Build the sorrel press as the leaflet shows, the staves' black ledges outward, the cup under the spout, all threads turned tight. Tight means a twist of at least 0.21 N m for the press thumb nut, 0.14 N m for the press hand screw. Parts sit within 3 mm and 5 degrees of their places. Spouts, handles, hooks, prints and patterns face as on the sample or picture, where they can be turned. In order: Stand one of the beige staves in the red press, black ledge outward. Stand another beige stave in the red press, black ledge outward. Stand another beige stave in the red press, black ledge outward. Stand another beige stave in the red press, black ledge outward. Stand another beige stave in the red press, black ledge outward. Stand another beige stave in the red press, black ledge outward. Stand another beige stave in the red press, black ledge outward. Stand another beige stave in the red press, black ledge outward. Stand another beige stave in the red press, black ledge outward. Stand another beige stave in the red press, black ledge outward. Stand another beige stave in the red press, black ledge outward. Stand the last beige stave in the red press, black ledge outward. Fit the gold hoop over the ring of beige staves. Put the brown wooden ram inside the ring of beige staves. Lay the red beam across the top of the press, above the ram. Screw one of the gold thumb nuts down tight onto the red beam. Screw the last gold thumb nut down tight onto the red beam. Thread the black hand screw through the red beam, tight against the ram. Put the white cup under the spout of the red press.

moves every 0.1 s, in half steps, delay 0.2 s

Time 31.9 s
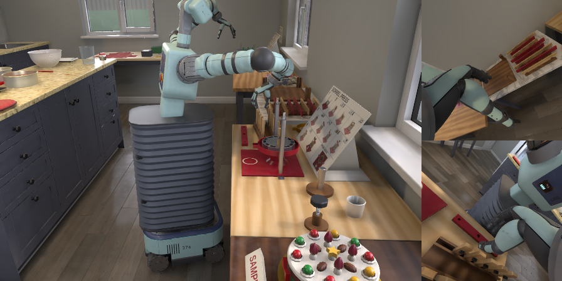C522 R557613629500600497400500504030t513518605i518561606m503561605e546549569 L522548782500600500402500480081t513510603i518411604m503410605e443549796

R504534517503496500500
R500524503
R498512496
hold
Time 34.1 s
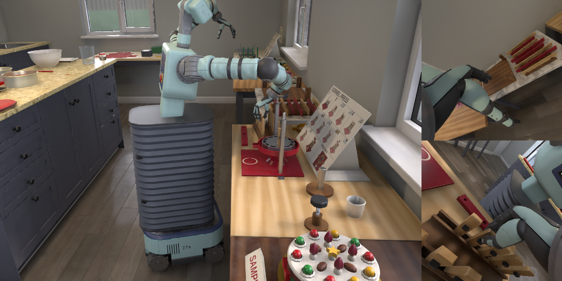C522 R559631636501600499400501495006t513530605i518548606m503549605e553560580 L522548782500600500402500480081t513510603i518411604m503410605e443549796

R497434497i499489496m501496499
R497414497
R498414499500504500500
R500422497500508503500
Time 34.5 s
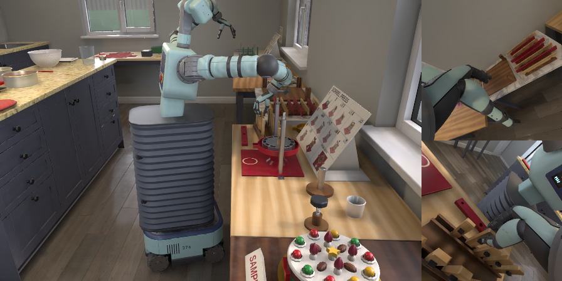C522 R559623636501600500400501495005t512530605i518547606m503549605e552556579 L522548782500600500402500480081t513510603i518411604m503410605e443549796

R504440493500510503500
R512456484500512500500
R530470463500520500500
R548480439500528500500
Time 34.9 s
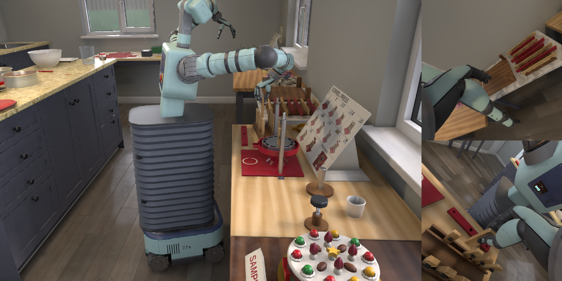C522 R559607636501600500400501500005t513530605i517548606m504549605e549548576 L522548782500600500402500480081t513510603i518411604m503410605e443549796

R560488420500536500500
R566492406500542500500
R563494395500544500500
R552496389498544499500
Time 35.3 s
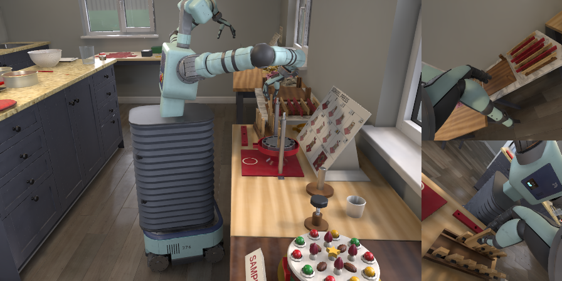C522 R569602624500600500402500520005t513530605i517548606m504549605e545546569 L522548782500600500402500480081t513510603i518411604m503410605e443549796

R538498384498544499500
R525500381500546500500e466500463
R509502380500546500500
R495504378497544500500
